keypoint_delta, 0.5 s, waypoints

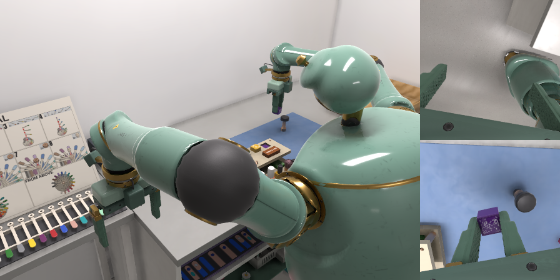R 260 614 1261, 0 100 1, 60 -1 80, 26. L -161 528 541, 0 100 0, 75 0 66, 110. Base. Camera 745, 0 52 86, 100 0 0

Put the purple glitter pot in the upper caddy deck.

R445494347512500520488501472 L500500500 B500500500
